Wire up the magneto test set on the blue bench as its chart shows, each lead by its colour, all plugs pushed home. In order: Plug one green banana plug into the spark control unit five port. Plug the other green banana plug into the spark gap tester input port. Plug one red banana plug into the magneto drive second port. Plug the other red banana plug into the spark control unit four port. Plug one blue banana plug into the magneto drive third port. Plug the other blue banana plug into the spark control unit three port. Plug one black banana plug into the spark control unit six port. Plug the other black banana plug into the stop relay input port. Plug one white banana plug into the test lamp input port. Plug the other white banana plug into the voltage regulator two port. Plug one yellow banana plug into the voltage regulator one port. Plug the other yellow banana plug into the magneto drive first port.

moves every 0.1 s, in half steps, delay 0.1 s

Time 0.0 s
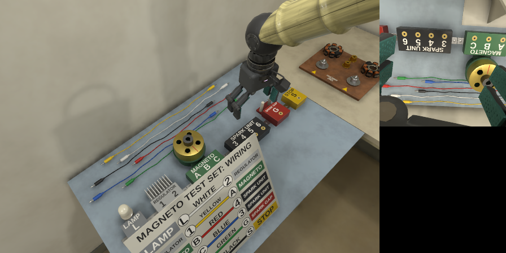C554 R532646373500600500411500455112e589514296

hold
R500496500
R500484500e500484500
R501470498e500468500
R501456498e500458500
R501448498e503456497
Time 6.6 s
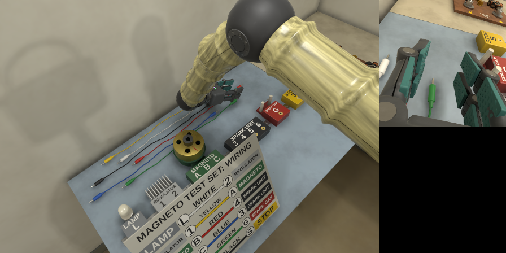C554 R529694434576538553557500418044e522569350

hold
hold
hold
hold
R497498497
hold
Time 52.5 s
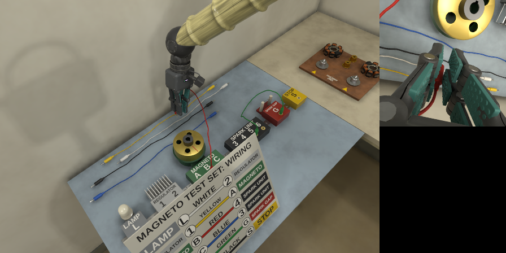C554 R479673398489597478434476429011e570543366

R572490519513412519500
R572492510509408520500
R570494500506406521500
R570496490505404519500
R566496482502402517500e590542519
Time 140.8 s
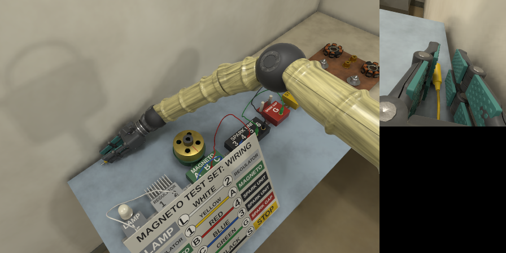C554 R408708372419538456452500588020e544610369

hold
R500504500501500498480
hold
hold
hold
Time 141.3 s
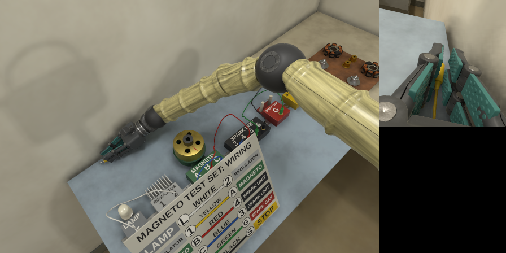C554 R408708372419538456452500588011e544610369

hold
hold
R499496494
R500488487
R502472476
R502458466503494497500
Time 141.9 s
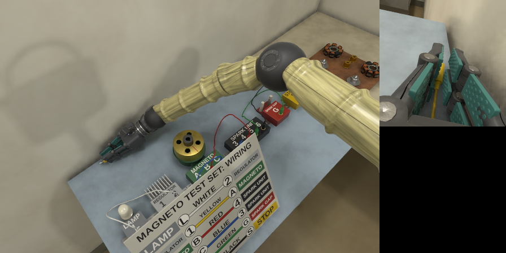C554 R408708371419538456452500588011e545609369

R503448458511482493500
R502446453518470491500
R502448450527460489500
R502450450533454488500
R500450449534450489500
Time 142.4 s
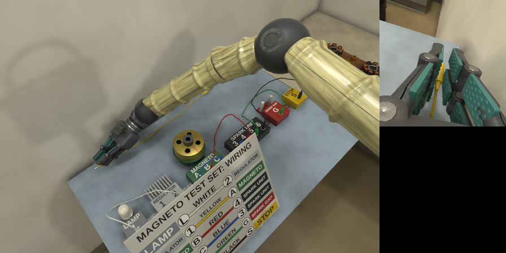C554 R409695360431549447436492577011e539590366

R497454446536448491500
R493458445535446495500
R491462441535446498500
R488466439536446501500
R484468438533444504500
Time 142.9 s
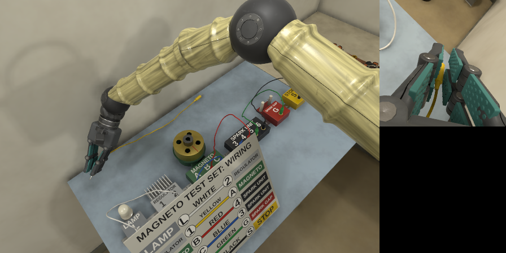C554 R408683346461570440409478534011e523571351

R482472436531442507500
R482478436529440508500
R482476436528438510500
R489476437527436511500e464476445
R508476439526432513500e481464456
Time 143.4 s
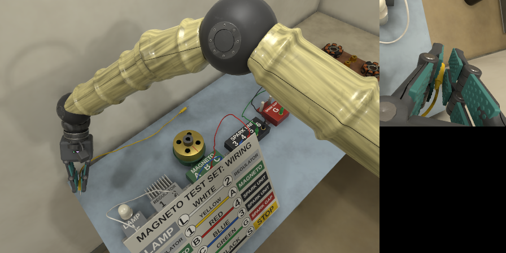C554 R403676329486584448408470475011e510562334

R529476449523430516500
R549480468522426518500
R564484488519424518500
R571490501518420519500
R572494509515418523500
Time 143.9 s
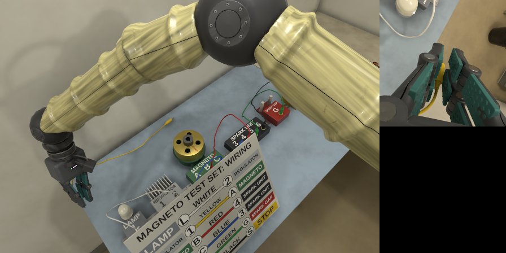C554 R412670318502593465450470419011e511549327

R570494513512416523500
R568494511511412524500
R568494511507410526500e567480554
R568494511503408528500e575492569
R568498511499408527500e581508578
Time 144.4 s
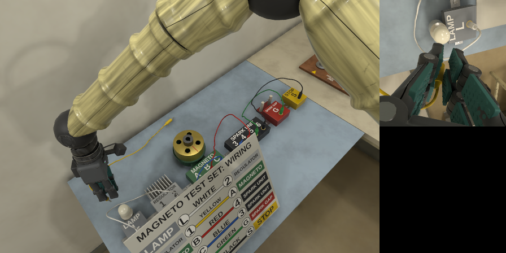C554 R430669321502598478531479407011e525539336

R565500509494408526500
R562508506490408525500
R561514508485406524500
R559522509484412520500
R558528508482422516500
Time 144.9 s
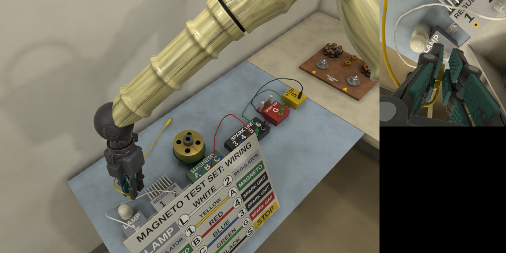C554 R448670323498596472594492467011e547547358

R553536504486438511500
R547542502489456507500
R537540502493476502500e520544524
R527534501e511530514
R517524501
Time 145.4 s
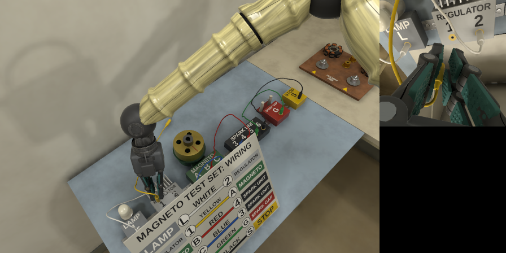C554 R461680324506592462599501517011e558563370

R510516500
R504506501
hold
hold
hold
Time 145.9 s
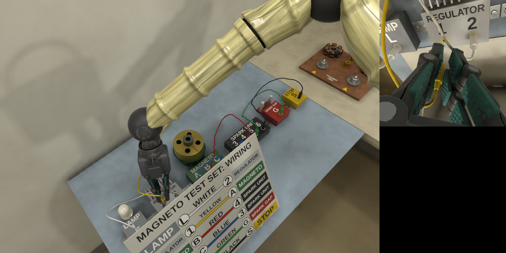C554 R464684325506592462599500517011e559565371

R498516499
R498532499
R498540499
R500536500
R501532498
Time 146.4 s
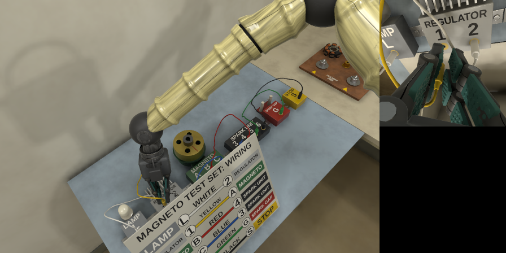C554 R464689325506592462599500517011e557568371

R501526498502500501500
R500522500
R500520500
hold
R500506500
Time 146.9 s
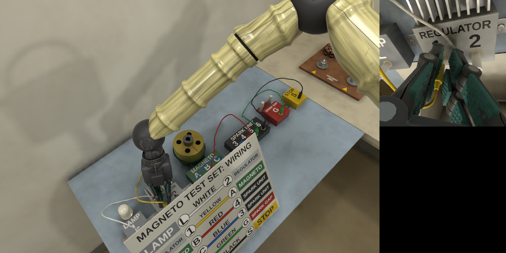C554 R464696325506592462599501517011e555572371

hold
hold
R500508500
R500516500
R500520500
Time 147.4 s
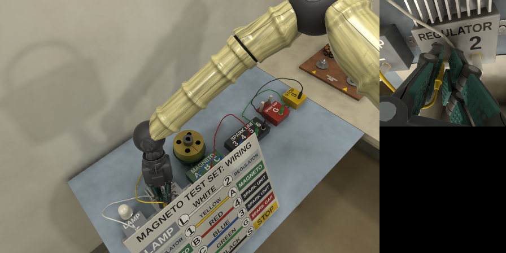C554 R464697325506592462599501517011e555572371

R500522500e496518502
R500522500
R500522500
R500518500
hold
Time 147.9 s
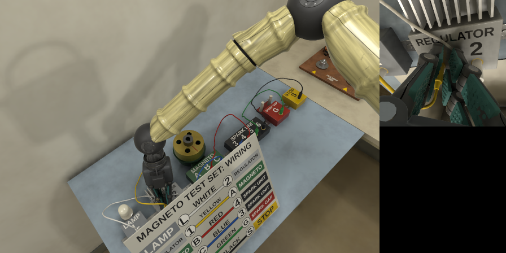C554 R464700325506592462599500517011e555575372

hold
R500506500
R500498500
R500496500
hold
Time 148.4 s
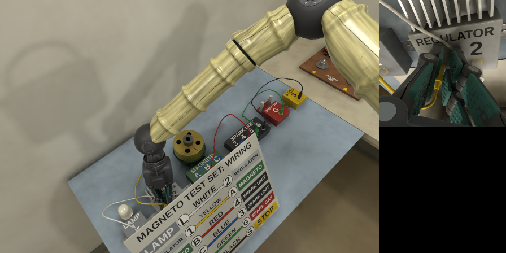C554 R464700325506592462599500517011e554574372

hold
R499496502498500499511
hold
hold
hold
R499494502
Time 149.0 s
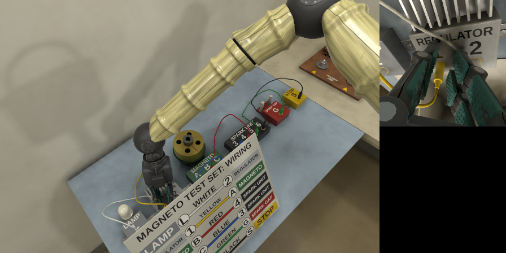C554 R464699325506592462599500517022e554574372

R498480506
R498456519
R496430533502500501500
R497418554511500496522
R499420574526504490500e500424477
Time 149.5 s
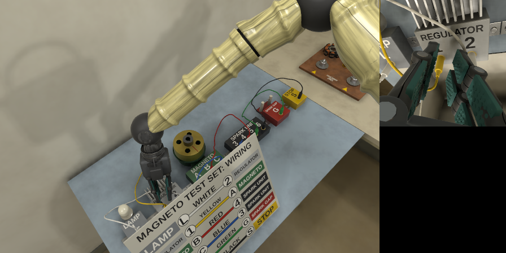C554 R463690329506592462599501517022e558569372

R501438591544506484500e474408456
R504462606562506478500e440400431
R505482615570508477500e417408415
R507492619575508481500e409426408
R508496620575510486500e408444407
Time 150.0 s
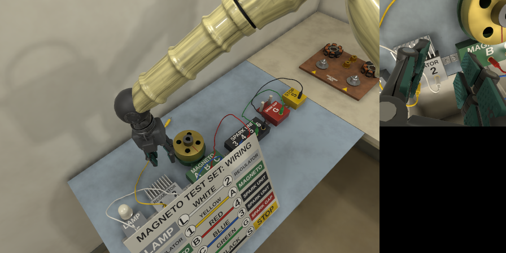C554 R464676355519598502598481507044e549546359

R510496618576512492500e408460407
R506498613575516499500e404482409
R503506608574518504500e399510415
R498518598573522505500e392544423
R489534589569524504500e391582435
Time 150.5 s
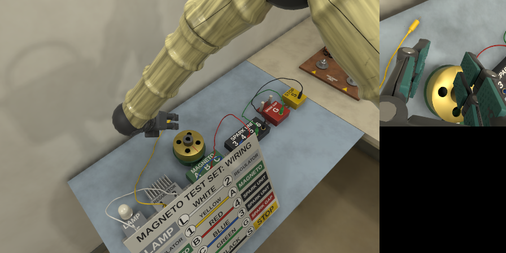C554 R467676386529576558595479479044e526539337

R481550575562522503500e397614450
R476560558550518502500e416628468
R475564544536514501500
R476562532522508502500
R481552523512502502500
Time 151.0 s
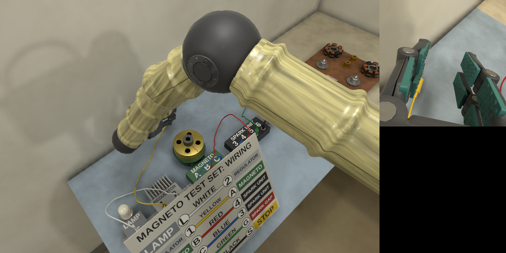C554 R462689404542542580589497455044e503567328

R486536514
R492522507
hold
hold
R498500499500500500500
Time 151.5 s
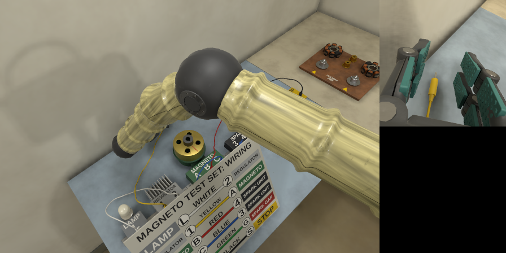C554 R459697408543538582589500454044e500579327

hold
R500500500
hold
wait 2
R502500501
hold
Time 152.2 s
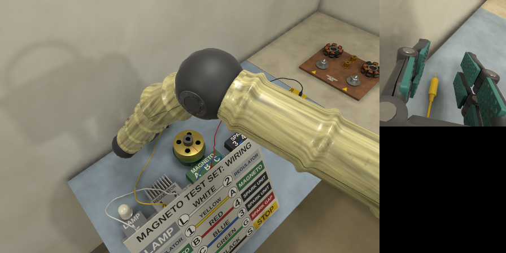C554 R459697408543538582589500454044e500579327

hold
hold
R500518500500500500476
R500536500e498534506
R501544498e498538506
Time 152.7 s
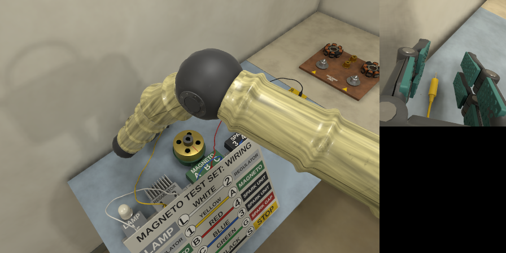C554 R459698408543538582589500454044e500580328

R500538500e498536506
R498528499
R498520499
R500510500
hold
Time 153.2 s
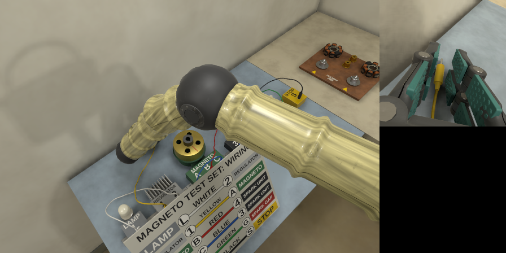C554 R459707408543538582588500453020e499588329

R503502500500500500490
R501502498500500500490
R500502500500500500480
hold
hold
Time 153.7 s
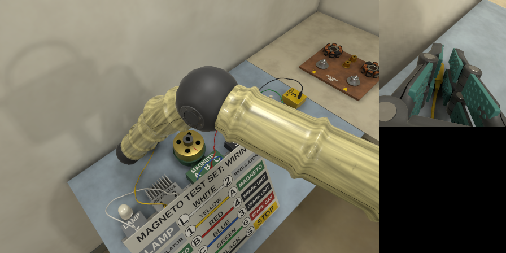C554 R459708408543538582588500453011e499589328

hold
R501488498
R502474494
R503450490494498501500
R503432487487494500500
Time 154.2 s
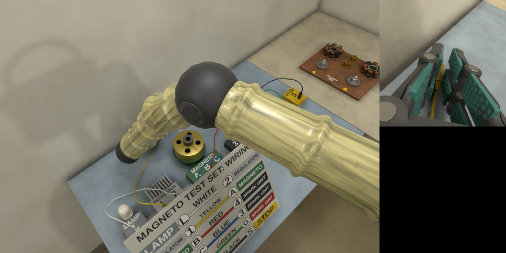C554 R459704407543539582589500454011e499586328

R504422483476492501500e540390520
R506424477463488504500
R507428469451484504500
R510434459443482503500
R513440446442482502500e609408565
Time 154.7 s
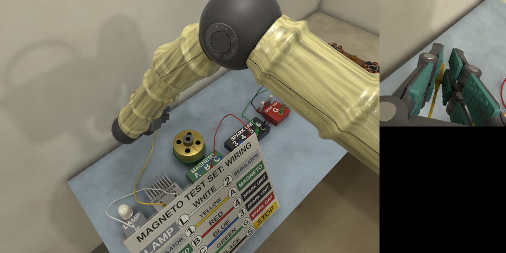C554 R461685401532563571594489466011e511557333

R516450439442482502500e613434571
R517462431442482502500e611456569
R520470424442482502500e608476570
R523474418442482502500e605494570
R526476413441482503500e604510572
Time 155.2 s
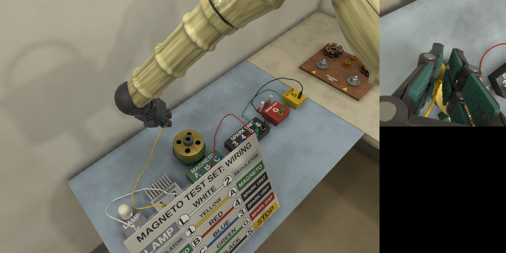C554 R465674383522591535598480491011e539540349

R528480412439480505500e604524572
R532484410440478508500e603540570
R543498412440476508500
R554512418442476507500
R566532435451478507500
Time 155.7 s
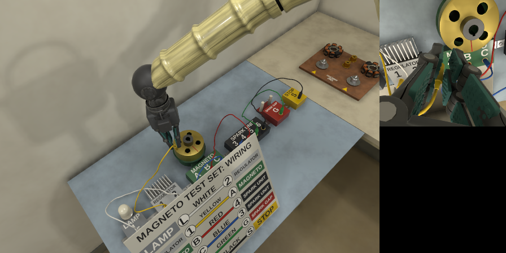C554 R475670360514598488597489520011e566546367

R569548450461482504500
R562552468473490501500e554560536
R550546479487496500500e538542523
R536532488494498501500
R522518492
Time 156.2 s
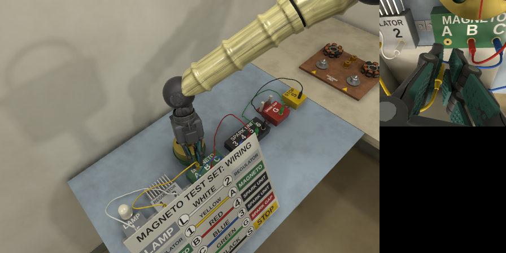C554 R490682349513593465595499532011e582561377

R509508495
hold
R500502500
hold
hold
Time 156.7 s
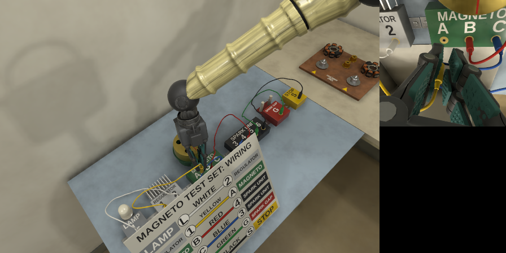C554 R492684349513593465595499533011e584563378

hold
hold
R498500499
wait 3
R498486499
R498472499
R501466496
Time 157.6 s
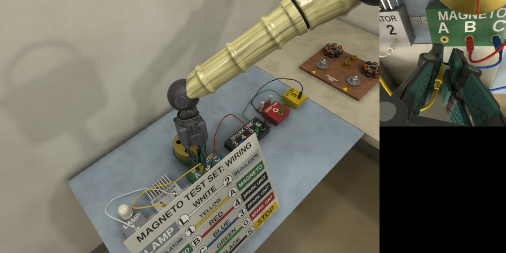C554 R492682349513593465595499532011e585562378

R502468494
R504480495
hold
hold
hold
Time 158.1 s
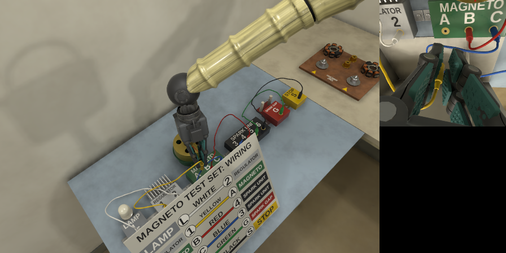C554 R492677348513593465595499532011e587559377

R490504510
R482512519
R481526520
R486538514
R491544508
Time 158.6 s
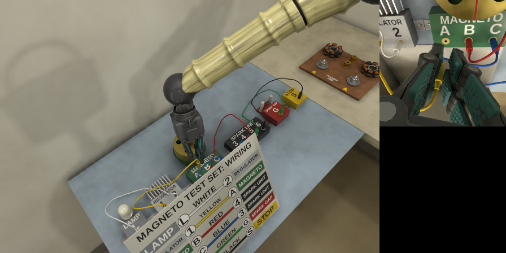C554 R489681352514592464595499533011e584561377

R497546500
R505540494e493522505
R511530486e503516505
R514522483
R514516486
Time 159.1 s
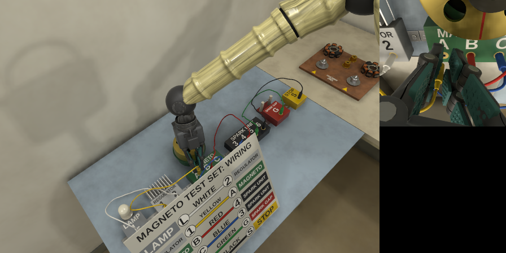C554 R490691350513593465595499532011e580567378

R509514489
R502514494
R501516498
R500518500
R500512500
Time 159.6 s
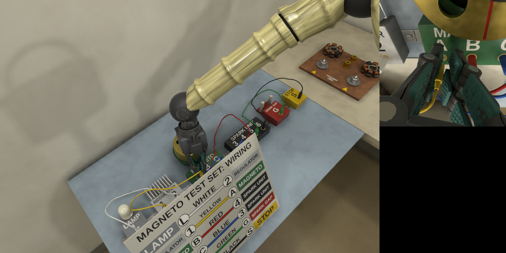C554 R492696349513593465595499533011e580569379

R498504499
hold
hold
R498508499
R498516499
R498520499
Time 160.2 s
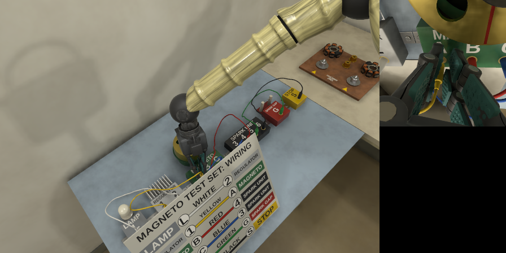C554 R492697349514592464595499533011e579570379

R498520499
R498522499
R500524500
hold
hold
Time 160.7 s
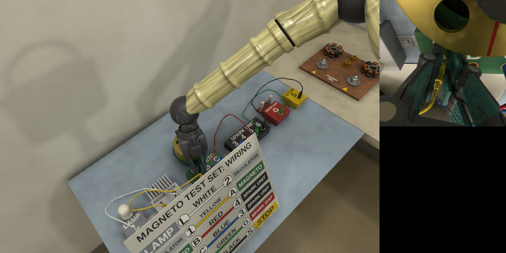C554 R492699349514592463594499533011e578572379

R498506499
R498498499
R498496499
hold
R498496499
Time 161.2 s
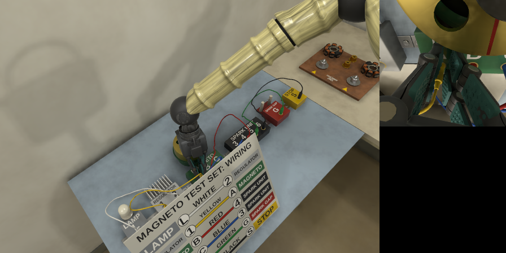C554 R492699349513592464595499533011e578571379

hold
R500500500
hold
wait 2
R498500499500500500511
hold
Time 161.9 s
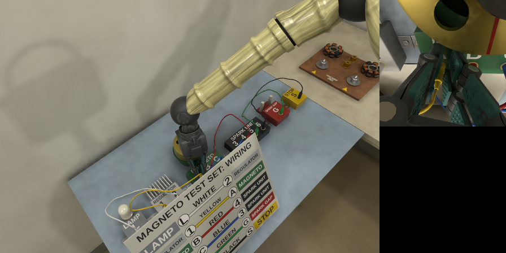C554 R492699349513593464595499533011e578571379

hold
hold
R500498500
R499486504
R495468509
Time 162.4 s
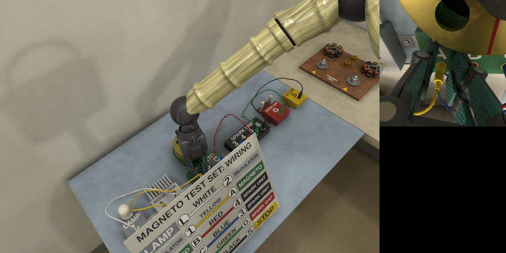C554 R492699349513593464595499533022e578571379

R491440521
R486412530501500498512
R483390537e525454492
R479376539
R477376538
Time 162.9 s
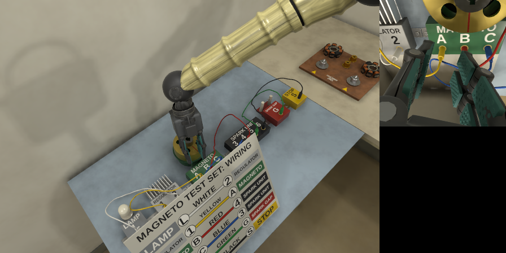C554 R488678356513593465595499532034e583562377

R475378531
R477394525e507464488
R481414518
R487442513
R491464508
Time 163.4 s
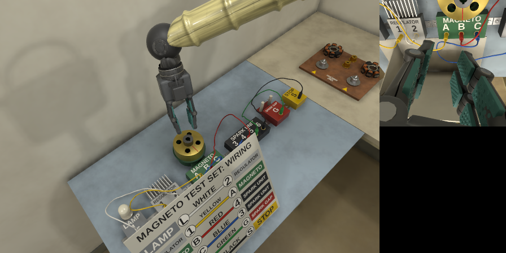C554 R483649364513593465595499532034e586550374

R495484503
hold
hold
hold
hold
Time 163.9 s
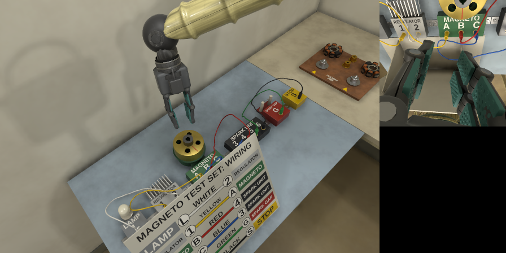C554 R482646365514593465595498532034e586549373

hold
hold
hold
hold
hold
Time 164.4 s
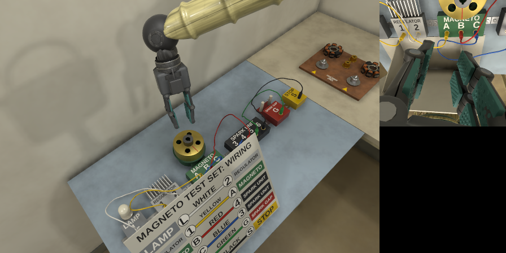C554 R482646365514593465595498532034e586549373

done
